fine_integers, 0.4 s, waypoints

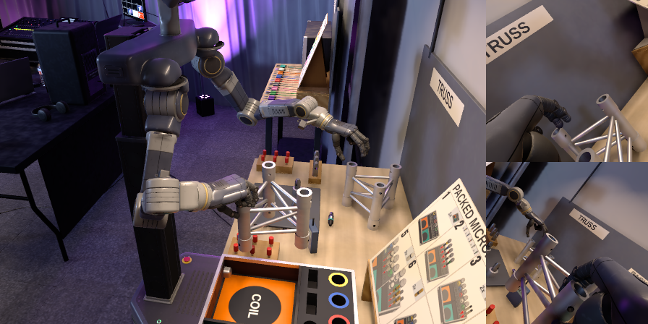R 339 -419 295, 35 37 -86, 61 61 51, 30, tips 15 22 124, 24 68 125, 5 65 125, -10 43 56, -22 42 51. L 627 64 206, 45 -22 -86, -78 38 -50, 70, tips 15 -4 124, 23 -89 125, 6 -89 125, -10 -40 66, -21 -39 60. Base. Camera 500 -1184 861, -18 85 -49, 98 20 -2
33906,-41918,29467,10934,26383,7259,3019,1538,2155,12407,2369,6822,12495,526,6526,12483,-991,4344,5567,-2197,4208,5053,62655,6396,20589,-14803,23681,-6382,6989,1527,-435,12402,2344,-8940,12547,584,-8908,12537,-1007,-3983,6640,-2137,-3902,5981,0,0,0

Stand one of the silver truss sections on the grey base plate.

33866,-41897,29674,10887,26278,7453,1551,1746,5139,11426,2226,5630,12195,602,5376,11946,-1002,4368,5552,-2162,4209,5051,62678,6221,16614,-14806,23689,-6375,5166,1538,-1471,12405,2342,-8036,12547,630,-7999,12540,-1009,-3983,6639,-2111,-3903,5995,-3,-1,1
